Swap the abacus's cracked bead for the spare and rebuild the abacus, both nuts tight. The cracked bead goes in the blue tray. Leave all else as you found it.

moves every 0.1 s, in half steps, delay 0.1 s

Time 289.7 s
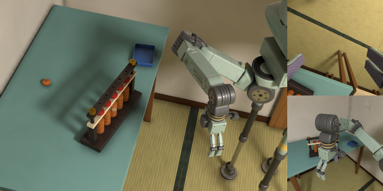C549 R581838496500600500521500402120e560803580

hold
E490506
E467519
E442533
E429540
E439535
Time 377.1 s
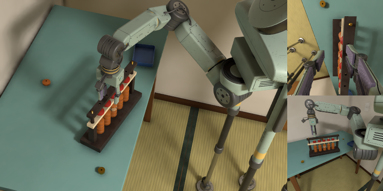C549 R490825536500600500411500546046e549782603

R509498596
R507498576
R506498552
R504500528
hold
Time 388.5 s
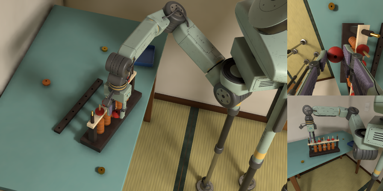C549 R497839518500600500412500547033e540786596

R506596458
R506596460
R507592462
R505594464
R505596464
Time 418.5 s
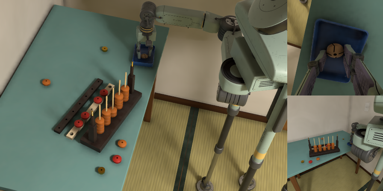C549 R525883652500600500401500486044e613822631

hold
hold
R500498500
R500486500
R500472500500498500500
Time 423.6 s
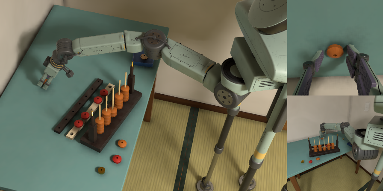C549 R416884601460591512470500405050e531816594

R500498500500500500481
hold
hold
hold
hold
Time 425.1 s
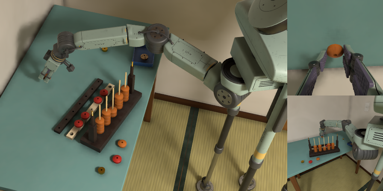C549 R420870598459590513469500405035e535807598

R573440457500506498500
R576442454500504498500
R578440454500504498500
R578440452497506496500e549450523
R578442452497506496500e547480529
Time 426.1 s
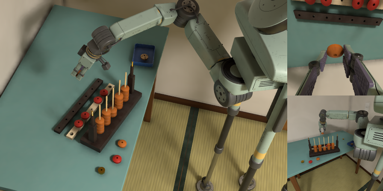C549 R462837573461590517460500408035e560788614

R578446452500506498500e516504511
R582450449500506498500e516496507
R585464448500506498500
R585476446500506498500
R572492453
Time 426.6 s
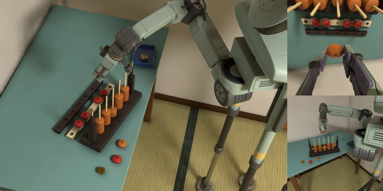C549 R484826559461590519455500410035e566785616

R558506464500504498500
R536520478
R515524491498502498500
R503518495
R500506498
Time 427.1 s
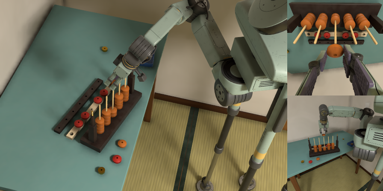C549 R492830554463591519453500412035e567784616

hold
hold
R500508500
R500514500500500502500
R500520500
R500522500
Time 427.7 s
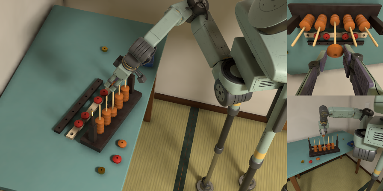C549 R492832554462590519454499411035e567785616

R500526500
R500532500
R500550500
R500566498
R500576498
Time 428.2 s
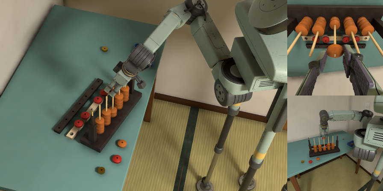C549 R492842554462590520453500412035e565790618

R500572500
R500556500
R502536500
R502516500
R500504500
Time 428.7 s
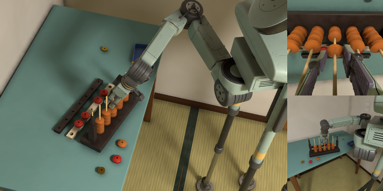C549 R492858554462590519453499411035e564795619

hold
hold
R500500500500500500510
R500500500500500500507
hold
hold
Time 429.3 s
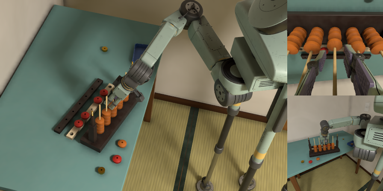C549 R492858554462590519453499411042e564795618

R500492500
R500480500
R500458500498504498500e504490499
R500432500491512498500
R500416500487522496500
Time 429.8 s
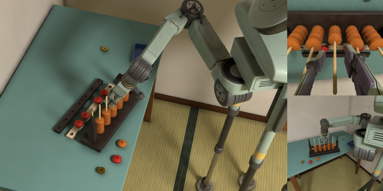C549 R492851554463591519452498413042e565793618

R502406498485530495500
R504412489483532495500
R507424476482534493500
R514448456484534493500
R522470436486534493500
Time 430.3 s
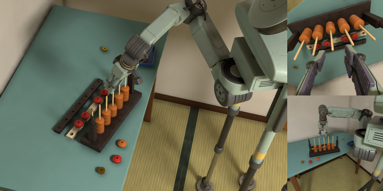C549 R494828550472595514429489431042e563783613

R525492423486534493500
R525514423486534493500e447506468
R522536434486536491500e444532477
R516560450488534490500e458532484
R513578465488534490500
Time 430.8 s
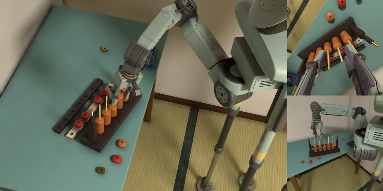C549 R500831532483598509410488459042e550785605

R511590473488536490500
R508594480488536490500
R508600480490536490500
R507594482492534491500
R507588482492532491500
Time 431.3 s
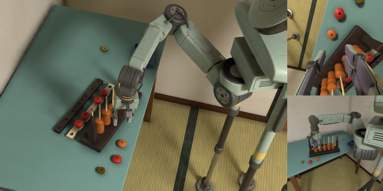C549 R503857525495600503400495493042e544795604

R505568487495526493500
R504546491497518495500
R503524495498508498500
R502510498
hold
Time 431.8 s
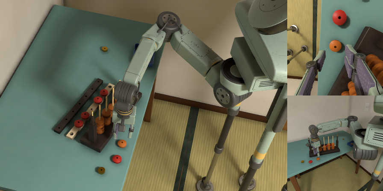C549 R504871522500600500401500510042e542801604

hold
R498512500500500500508
R498528500
R500546500
R500556500
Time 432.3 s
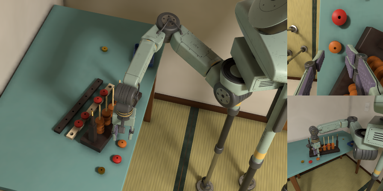C549 R503875522500600500401500510050e541803604

R500550500
R500536500
R500518500
hold
R500500500
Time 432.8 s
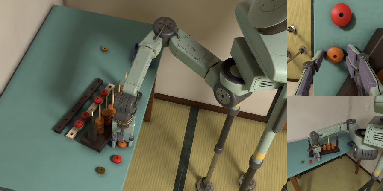C549 R503884522500600500400500510050e540807603

hold
R500500500500500500481
hold
hold
hold
hold
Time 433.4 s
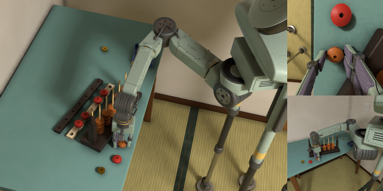C549 R503884522500600500400500510034e540807603

hold
R500498500500500500496
R500486500
R500470500
R500444502500504500500
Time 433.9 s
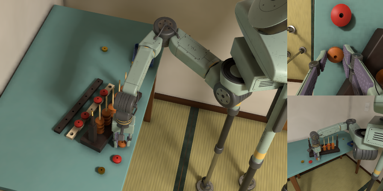C549 R503882522500600500400499510033e540806603

R499420506500508498500
R496402511500512498500
R493396516500514500500
R493396518500514500500
R494394520500516498500e521458502
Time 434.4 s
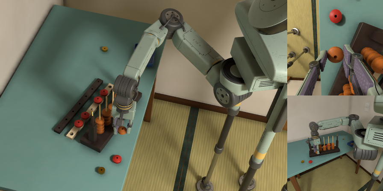C549 R502859525499600500402499519033e546793605

R492392520500516498500
R491394524500516500500
R485406538502516500500
R479422557502516498500
R473452577500516498500
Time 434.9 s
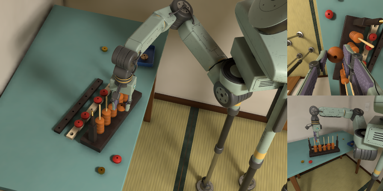C549 R500831533500600500406500533033e553783606

R467476590500516500500
R468496584500514500500
R475510566502512500500
R484520540502508502500
R495524517502506502500
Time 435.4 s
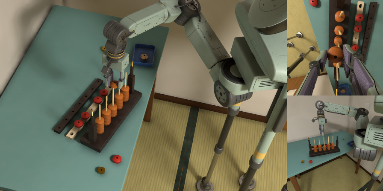C549 R492828553500600500411501545033e559785612

R499518504
R500506500500500500500
hold
hold
R500506500
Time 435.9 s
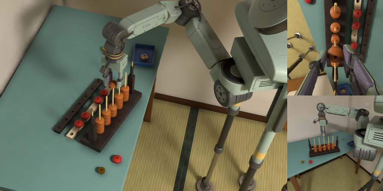C549 R492831554500600500412500547033e559786612

R500514500
R500518500
R500520498
R500520500
R500524500
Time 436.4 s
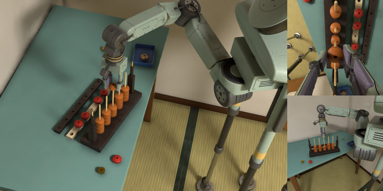C549 R492835554500600500412500547033e559788613

R500536500
R500548500
R500560500
R500568500
R500570500
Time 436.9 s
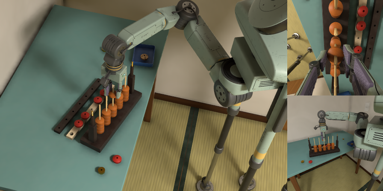C549 R492849554500600500412500547033e558794615

R500566500
R500548500
R500532500
R500516500
hold
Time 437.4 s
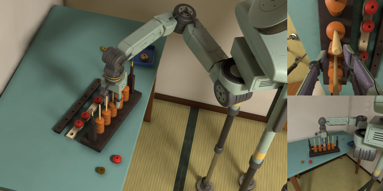C549 R492861554500600500412500547033e557800616

hold
R500498500500500500512
hold
hold
hold
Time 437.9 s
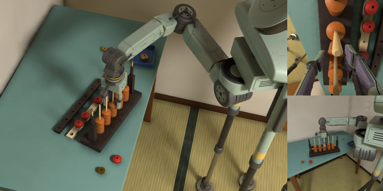C549 R492861554500600500412500547046e558800616

R500498500
R500488500
R500470500
R500444500
R500420500
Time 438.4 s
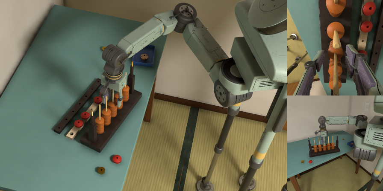C549 R492854554500600500412500547046e558796616

R500402500
R496396503
R483406507
R466420515
R446456523
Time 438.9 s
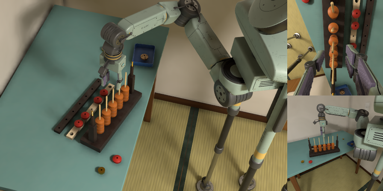C549 R488829556500600500412500547046e558785611

R431492532
R433532532
R444564526
R463590518
R478604511
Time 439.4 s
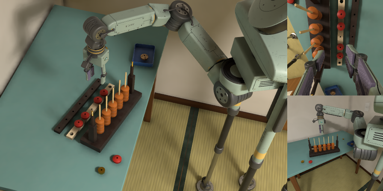C549 R473838563501600500412501547046e550791608

R485614507
R487608505
R489602504
R491592504
R495566503
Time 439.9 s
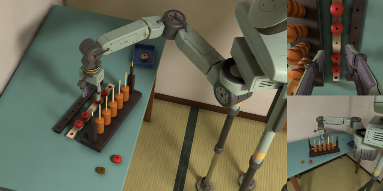C549 R470866564500600500412500547046e547805610

R496538503
R498518500
hold
R500500500
hold
R500502500
R500512500
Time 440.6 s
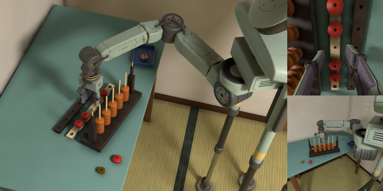C549 R469871564500600500412500547046e547808610

R500528500
R500546500
R500556500
R500550502
R500536500
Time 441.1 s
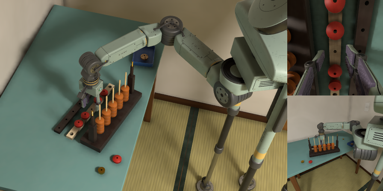C549 R469882564500600500412500547046e546813611

R500516500
hold
hold
R500500500500500500469
hold
